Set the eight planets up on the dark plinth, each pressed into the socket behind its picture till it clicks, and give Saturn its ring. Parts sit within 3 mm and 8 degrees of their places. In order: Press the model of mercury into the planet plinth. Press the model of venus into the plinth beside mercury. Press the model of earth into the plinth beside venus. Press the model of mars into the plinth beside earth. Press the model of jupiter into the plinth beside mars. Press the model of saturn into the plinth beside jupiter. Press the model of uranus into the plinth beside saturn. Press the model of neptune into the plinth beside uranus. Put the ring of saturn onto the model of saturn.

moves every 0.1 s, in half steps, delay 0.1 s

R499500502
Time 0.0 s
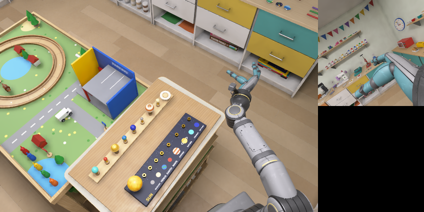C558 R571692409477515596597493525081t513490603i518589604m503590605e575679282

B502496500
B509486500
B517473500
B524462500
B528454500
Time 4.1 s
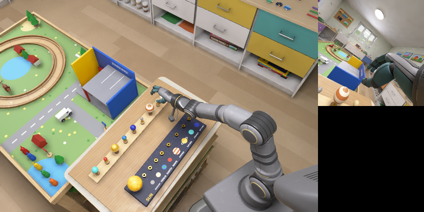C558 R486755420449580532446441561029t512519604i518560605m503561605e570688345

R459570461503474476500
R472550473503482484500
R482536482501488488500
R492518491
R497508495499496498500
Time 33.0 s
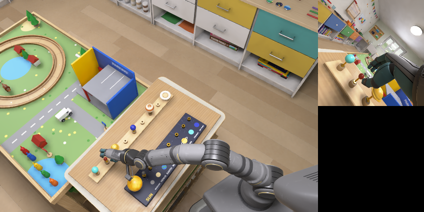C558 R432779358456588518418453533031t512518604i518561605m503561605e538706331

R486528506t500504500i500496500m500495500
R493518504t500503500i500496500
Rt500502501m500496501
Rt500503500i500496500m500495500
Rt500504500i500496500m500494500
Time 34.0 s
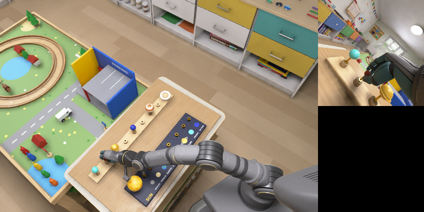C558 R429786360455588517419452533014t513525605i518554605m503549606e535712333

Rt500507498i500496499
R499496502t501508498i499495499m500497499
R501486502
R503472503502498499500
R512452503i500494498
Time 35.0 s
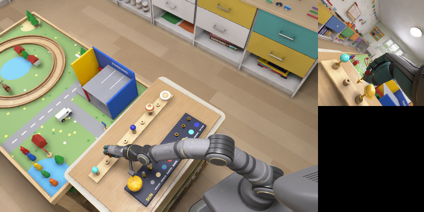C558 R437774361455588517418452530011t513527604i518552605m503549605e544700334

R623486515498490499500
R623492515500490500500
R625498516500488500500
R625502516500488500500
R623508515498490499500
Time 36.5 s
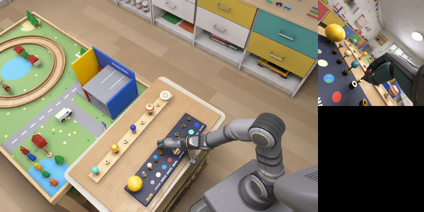C558 R494779368453588510414452518011t513528604i517553605m504550605e576684341

R499502502496500501500
R498504501491500502500
R498508501
R499510502
R499512502499500502500
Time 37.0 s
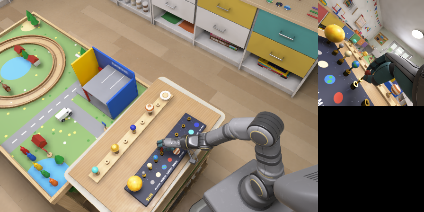C558 R493780368453588506414453520011t513528604i517553605m504550605e575685343

R499514502
R499514502
R502514501t501508498i500494498m500497499
R502510501t500503499i500498499m500499499
Rt500499500i500501500m500501500
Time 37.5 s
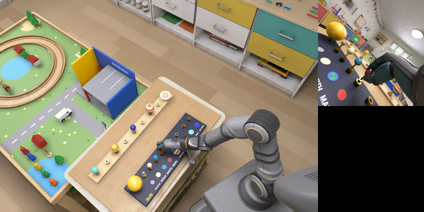C558 R493783368452588506414452520012t513527604i518553605m504550605e574687346

R505494504t500499500i500502500m500502500
R513486504t500498500i500502500m500502500
R520484502t500498500i500502500m500503500
R525488499t500497500i500503500m500503500
R519500499i500502500m500504500
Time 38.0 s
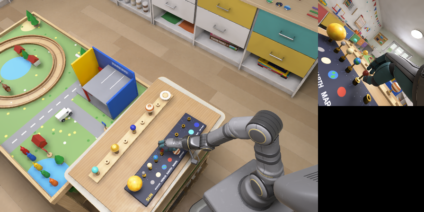C558 R496781368452588506415452520017t513524604i518556605m503553605e575686344

R513510500t500498500i500501500
R506520500
R504522499i500499500
R504524501
R502524501i500493499
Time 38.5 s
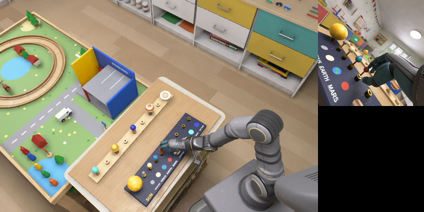C558 R498783368451587507415451519024t512522604i518562606m503556605e575686345

R500522500i500490499
R500520500i499487499
Ri499484498
Ri499481497
Ri499479497
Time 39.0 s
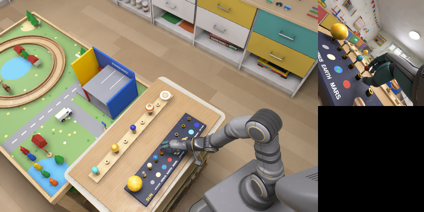C558 R499784368450586507416449519027t512522604i518567606m503556605e575687347

Ri499478496
R498522501i499476495
R499526502i499475494
Ri499474494
Ri499473493
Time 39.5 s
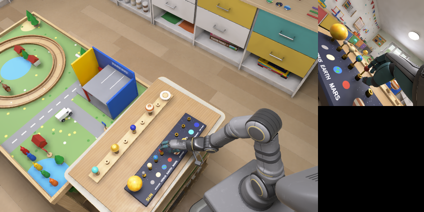C558 R499783368449586507417448519026t512522604i518565606m503556605e575687347

Ri499471492
Ri498470491
Ri498469490
Ri498469490
R497516503i500469489
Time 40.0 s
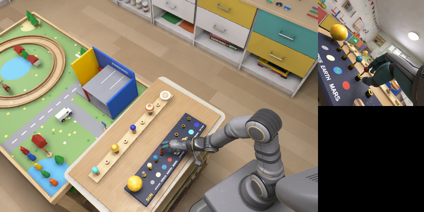C558 R499783368448585507417448519025t512522604i517562606m503556605e575687347

R494496505i501469489
R491472516497504489500t500494500i504476491m501509500
R490448528498508491500t500488500i504486494m501514500
R484434547501512496500t500483500i502520505m500517500
R481438573501516498500i502533508m500512500
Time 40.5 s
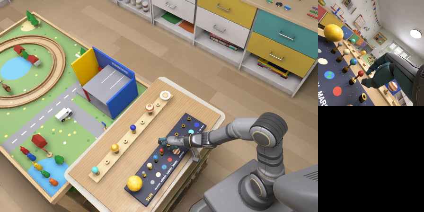C558 R497777371453588508415452521026t512514605i516540598m504566605e577684341

R478452596501522498500i502529505
R479464608502526499500i501517501
R478472610502528499500
R479478613502528499500
R478484610502526501500
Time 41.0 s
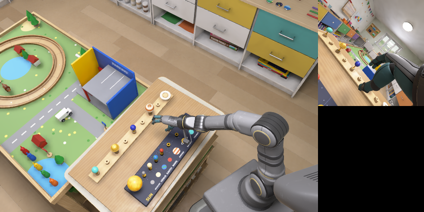C558 R492767394456588517420453536058t512504604i518574606m504575605e578684341

R478492610504524501500
R476502601504522499500
R477510585502518499500
R480518561
R484524539502506501500
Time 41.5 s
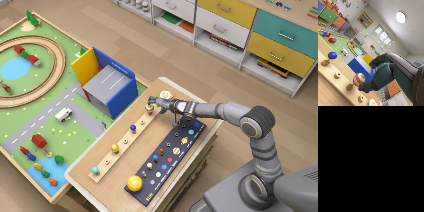C558 R486767417460588525427453549058t512504604i518575606m504575605e572690351

R488522519502504501500
R491516508
R497508503
hold
hold
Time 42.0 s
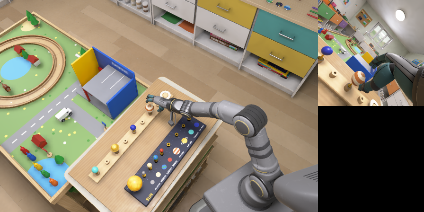C558 R484771420461588527428452550058t512504604i518575606m504575605e568694355

R494520507
R486540513t500502500i500498500m500498500
R478554519t501504500i500499500m500499500
R477552516t501508500i500496500m500497500
R483540514t500504500m500495500
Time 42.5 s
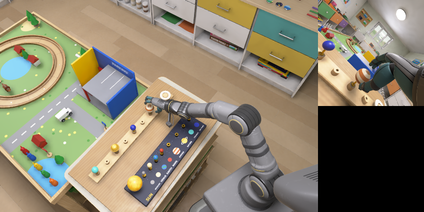C558 R481778423461588527428453550055t513506604i518573606m504574605e565698358

R489526509t500504500i500496500
Rt500504500i500496500m500495500
R499504502t500504500i500496500m500495500
Rt500504500i500495500m500495500
Rt500499500i500495500m500501500
Rt500501500i500499500m499500500
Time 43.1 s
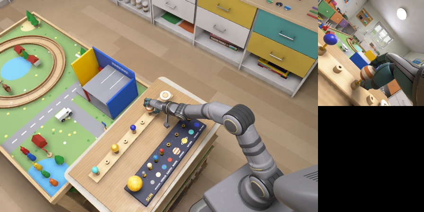C558 R479782424461588527428452550043t513512605i518567606m504567605e562703361

R500500500t500507499i500497499m500498499
Rt500512498i500494499m500496499
Rt501512498i500493499
Rt501512498i500492499m500495499
R502496501
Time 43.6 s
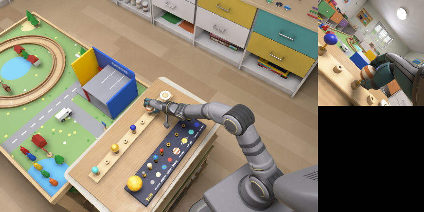C558 R479783424461588527428452550041t513513604i518566605m503567605e562703361

R504484501i499492499
R504470501
R505454497500498500500
R508444486500494500500
R520448460500490500500
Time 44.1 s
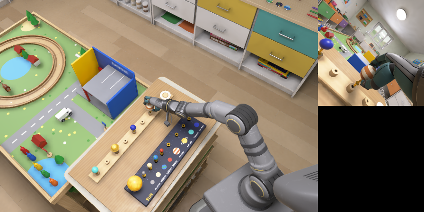C558 R479777424461588527427452550040t513513604i518566605m503566605e564700360

R530458432500484500500
R540472407500476500500e544452457
R545482396498472499500
R550490394498470499500
R552494394498468499500
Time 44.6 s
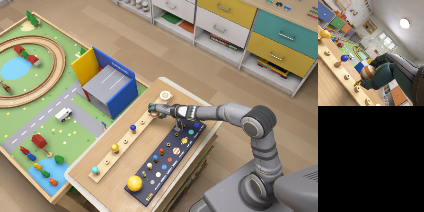C558 R487769406457588520420452537040t513513604i518566605m503566605e573690352

R556500395498468499500
R557506400498470499500
R553514413498476499500
R545522432500482500500
R529528458
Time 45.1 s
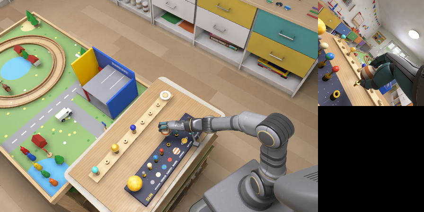C558 R499770383454588510414452519040t513513604i518566605m503566605e581683340

R516528480498494499500
R506524495
R502516501
hold
hold
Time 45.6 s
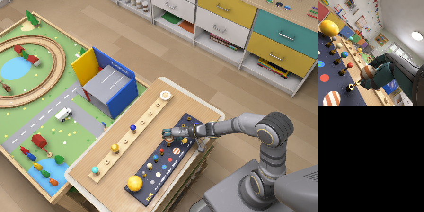C558 R502775379453588508413453516040t513513604i518566605m503566605e581683341

hold
R498500499502500501500
R495504496
R495510496502500501500
R496514499
R499516502
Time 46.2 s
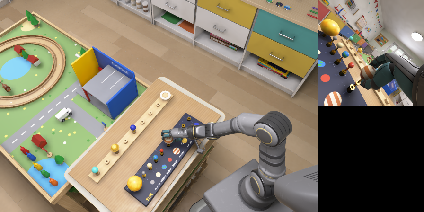C558 R501776378453588509413452515040t513513604i518566605m503566605e581684342

R501516502
R502514501
R502514501t500509499i500494499m500497500
R500510500t500503500i500498500m500499500
R502504501t500499500i500501500m500501500
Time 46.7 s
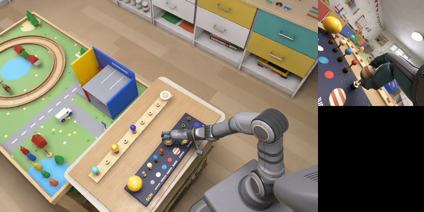C558 R501780378453588509414452515041t513513604i518566605m503566605e579685346

R511486499t500499500i500501500m500501500
R521474498t500498500i500502500m500502500
R535472496t500498500i500502500m500503500
R540480493t500498500i500503500
R533496495t500498500
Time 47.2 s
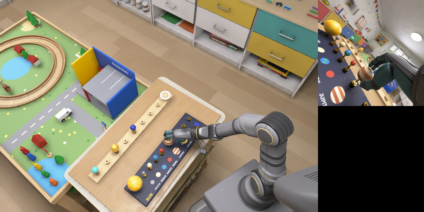C558 R506776377453588509414452515046t513510604i518569605m503569605e581683342

R517510499t500498500
R506520502
R504524501
R504526499
R502526499m501494501
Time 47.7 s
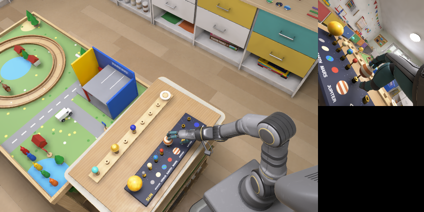C558 R509778377452587510414451515054t513508604i518573605m503576604e582683341

R500524500i500496500m501492501
Ri500493500m501489501
Rm501487501
Ri500491500m501486501
Ri499490500m501485501
R498516499m501483501
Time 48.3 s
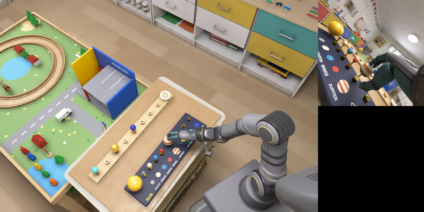C558 R510778377450586511415449515056t513508604i518575605m503578604e582684343

R494496500i499489500m501482501
R485470502t500499500i499492501m501485501
R461444499498502493500m501486500
R437424496499504498500i500502500m500496499
R409432490500506500500i501505500m500506500
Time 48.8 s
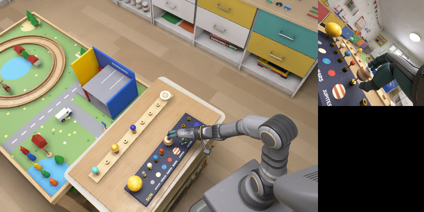C558 R507773377452587510414451516044t513507604i517566606m504563606e583682337

R391452489500508500500m500509500
R377474485500508500500m500508500
R375488484499510502500
R373502484499510502500i500501500
R375512484499510502500
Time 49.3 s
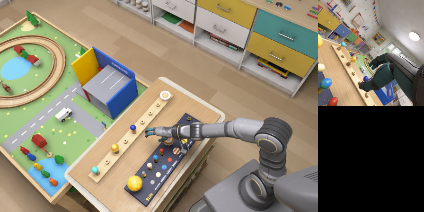C558 R485763374453588512415452520051t513507604i518571606m504571606e578682337

R375520484499510502500
R379526485500510500500
R393530489
R412534495502506501500
R439532501
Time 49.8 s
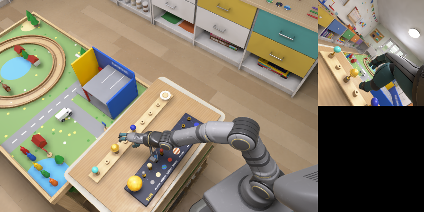C558 R456766370454588515417452527052t513507604i518571606m504572605e558692342

R463530504
R483522508
R492514506
hold
hold
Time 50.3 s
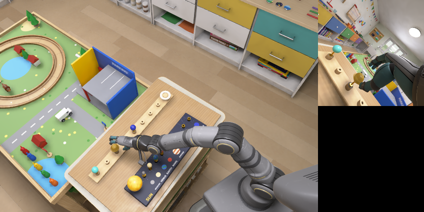C558 R444773370454587516418451529052t513507604i518571606m504572605e549699342

hold
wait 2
R494516505
R485534508t500503500i500499500m500497500
R478546510t500504500m500499500
R476546510t500508500i500496500m500498500
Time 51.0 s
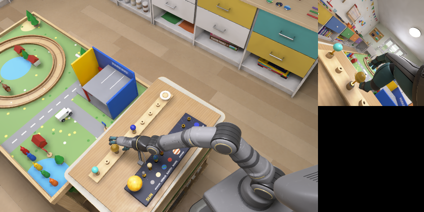C558 R443775371454587516418451529052t513507604i518571606m504572605e547701343

R483536509t500504500m500495500
R490522507t500504500i500496500
R497510503t500504500i500495500m500495500
R499502502i500494500m500495500
Rt500504500i500494500m500495500
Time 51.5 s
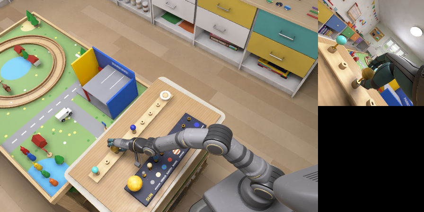C558 R439784373454587516418451529039t513514604i518566606m504565606e543707345

Rt500503500i500493500m500494500
Rt500504500i500493500m499494500
Rt500499500i500498500m499499500
Rt500505499i499496499m500499499
Rt500510498i499494498m500498499
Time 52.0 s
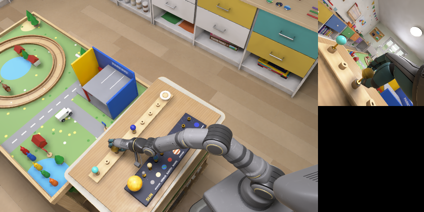C558 R438784373454587516418451529031t513516605i518559606m503559606e543708345

Rt501513498i499492498m500497499
R502496501i500492498
R501486502498500499500i500491498m501495499
R505470504
R510452507
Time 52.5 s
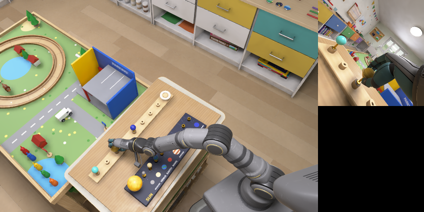C558 R438783373454587516418451529029t513518604i518559606m503560605e543707345

R522442509
R551442519
R579452529
R601466538
R611478541
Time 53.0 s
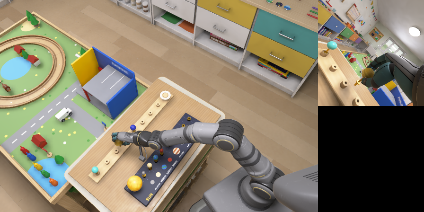C558 R444773375454587516418451529028t513518604i518559606m504559606e552698346

R615486540
R618492539500502500500
R616496536
R617500534
R620504533498500499500
